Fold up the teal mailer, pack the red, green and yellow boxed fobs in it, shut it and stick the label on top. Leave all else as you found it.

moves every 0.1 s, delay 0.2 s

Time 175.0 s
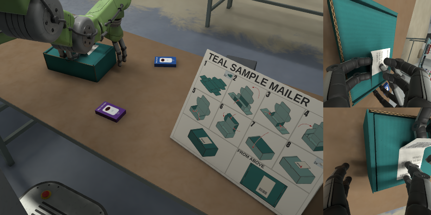C542 R444662513472595512413469538126t519427647i518572647m482574646r482427646e440597432 L418653511525577559531436570025t518521630i518480630m482479630r482521630e335605435

hold
Ri500494502m500496501
hold
Ri500495502 L496499494
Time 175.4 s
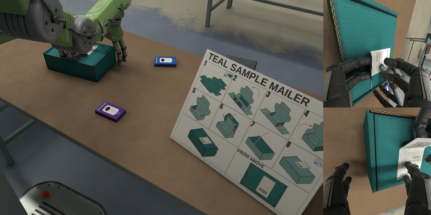C542 R445662513472595512413469538126t519427647i518571647m482574647r482427646e440597432 L418653510525577559531436570025t518521630i518480630m482479631r482520631e335605435

L490497484
L482494478499500500500
Ri500495501 L473493477496500502500
Ri500496501 L465494486492500503500
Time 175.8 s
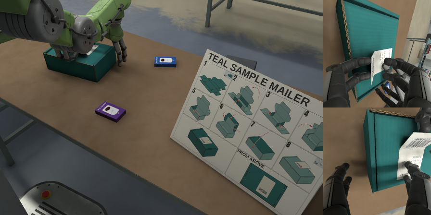C542 R445662513472595512413469538126t519427647i518572647m482574646r482427646e440597432 L414652505525577558531436571025t518521630i518480630m482479631r482520631e330604432

R500502499 L459497500487501503500
L459498513483502502500
L460499520480503502500
Ri500497501 L466501525477503503500
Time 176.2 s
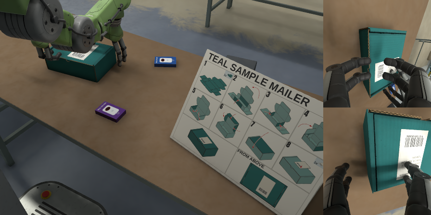C542 R444662513472595512413469538126t519427647i518571647m482573646r482427646e440597432 L397651504523587543534451580025t518521630i518480630m482479631r482520631e326600424

L473504528475502503500
Ri500498501 L482509533475502502500
Rm500495502 L491515537474502501500
L497516530480501501500
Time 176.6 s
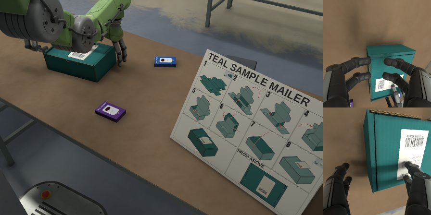C542 R445662513472595512413469538126t519427647i518572647m482574646r482427646e440597432 L386654515522597509539483591025t518521630i518480630m482479631r482520631e341600439

L499514514491500501500
L500513501
L500510497
Ri500498501 L500508498500500500500
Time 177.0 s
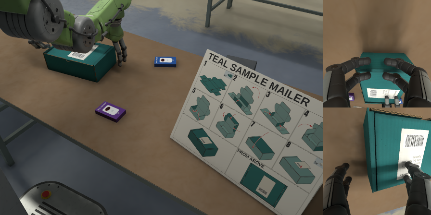C542 R445662513472595512412469537126t519427647i518572647m482573646r482427646e440597431 L385660523521597491540500592025t518521630i518480630m482479631r482520631e347598455

Rm500495502 L500508498r500501501
L500508498
Ri500499501 Lm500500502
R497502495 Lm500500503
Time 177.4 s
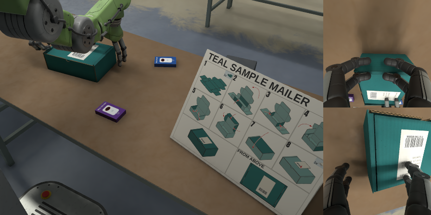C542 R445662513472595512413469538126t519427647i518572647m482573647r482427646e440597432 L385661523522597491540500592025t518521630i518480630m482479629r482520629e347598456

R493502489 Lr500502503
R488502482 Lm500501504
R485503477 Lr500502504
R485503475
R487503476 Lm500501504r500503504
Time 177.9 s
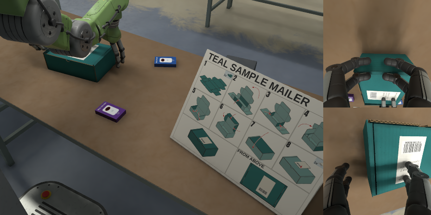C542 R441662508472595513413469538126t519427647i518573647m482573647r482427646e437600425 L385661523522597491540500592025t518521630i518480630m482479629r482520629e347598456

R490503480 Lm500501504r500503504
R493502485
R496500490i500498500m500496501 Lm500500504r500503504
R498496495 Lm500500504
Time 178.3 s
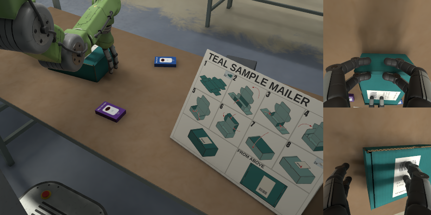C542 R436662499472595513413470538126t519427647i518573647m482573647r482427646e434603416 L385660523522597491540499592025t518521630i518480630m482480630r482520630e347598456

R499494498i500499500
Ri500502499m500499500 Lm500500504r500504504
Rm500503499
Rm500504499
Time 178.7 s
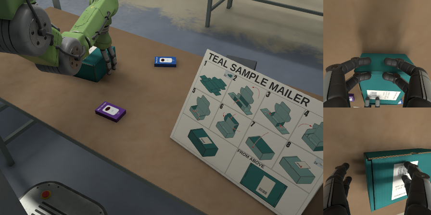C542 R436660497473595512412470538126t519427647i518571647m482569648r482427646e434603415 L385660523522597491540499592025t518521630i518480630m482480630r482520630e347598456

Lm500499504
hold
Lr500505504
R501500502
Lm500499504
Lm500499504
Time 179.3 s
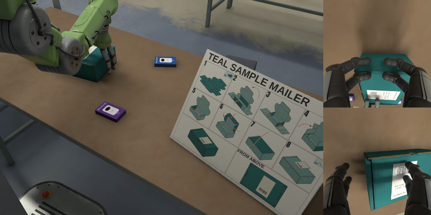C542 R436660497473596512412471538126t519427647i518573646m482573647r482427646e434603416 L385660523522597491540499592025t518521630i518480630m482480630r482520630e347598456

R500501501 Lm500499505
Lr500506504
R500499500 L500508498t500502500i500497500m500496505r500508504
R504491498 L500502498t500508501i500492501m500489505r500515504
R510482495 L499493498501500501500t500512502i500487502m500480506r500524505
R514476488502500497500 L492482496506500502500t500513507i500484510m500471511r500530510
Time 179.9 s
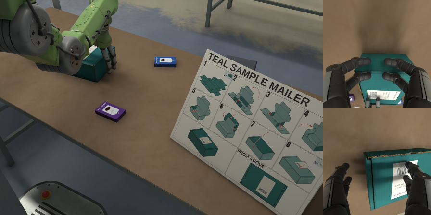C542 R436660497473596512412471538126t519427647i518573646m482573647r482427646e434602415 L385660523522597491540500592028t518522630i518478630m482480631r482521631e347598456

R517474480504501493500 L483473492511499503500t500516515i500483515m500469513r500524513
R518475471505501490500 L473469488513499503500t500515513i500486512m500486509r500509510
R519477466506501488500 L465472486512499502500i500491506m500499504r500498505e489502467
R519481465506500489500 L463477488509499502500m500506501r500494501e491503470
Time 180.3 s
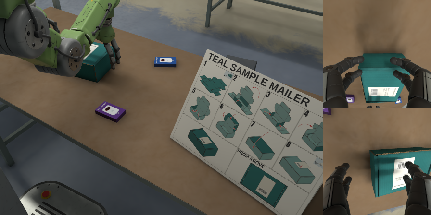C542 R444649490481597517410476537126t519427647i518573646m482573647r482427646e433602407 L378650521519598504539489591072t518543645i518456645m482445646r482554645e343598445

R519485468505500491500 L465481490508500502500m500505500r500496500
R514491479503500494500 L476488494505500502500t500501500
R506498490501500497500 L489495498
hold
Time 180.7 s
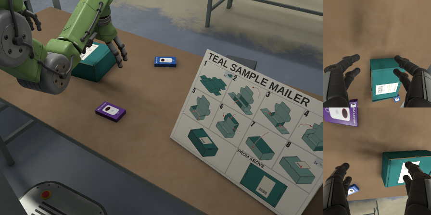C542 R451642478494597524408485536126t519427647i518573646m482573647r482427646e429603393 L365642517517597515539479590080t518547647i518452646m482451647r482549647e340598434

L500500500
R500500499
hold
hold
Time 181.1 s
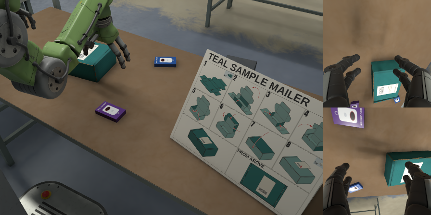C542 R452642477495597524408486536126t519427647i518573646m482573647r482427646e428603392 L364642517516597515539479590080t518548647i518452646m482452647r482549647e340598434

hold
hold
R499499498 L500500499
hold
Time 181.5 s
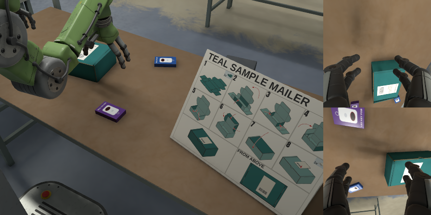C542 R452642477495597524408486536126t519427647i518573646m482573647r482427646e428603392 L364642517516598515539479590080t518548647i518452646m482452647r482549647e340598434

hold
hold
hold
hold
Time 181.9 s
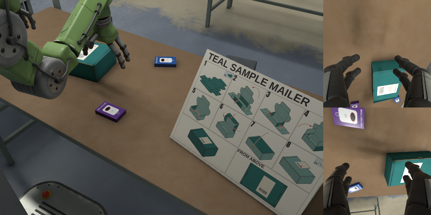C542 R451642477495597524408486536126t519427647i518573646m482573647r482427646e428603392 L364642517516598515539479590080t518548647i518452646m482452647r482549647e340598434

hold
hold
hold
hold
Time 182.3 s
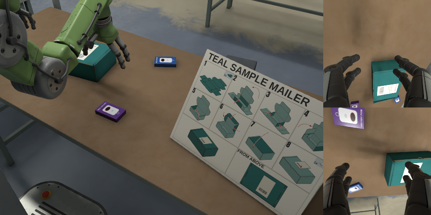C542 R451642477495597524408486536126t519427647i518573646m482573647r482427646e428603392 L364642517516598515539479590080t518548647i518452646m482452647r482549647e340598434

hold
hold
hold
hold
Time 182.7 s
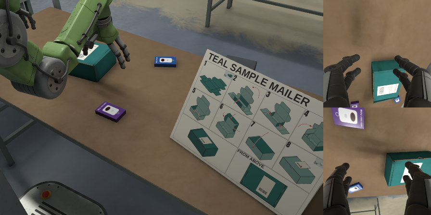C542 R451642477495597524408486536126t519427647i518573646m482573647r482427646e428603392 L364642517516598515539479590080t518548647i518452646m482452647r482549647e340598434

done
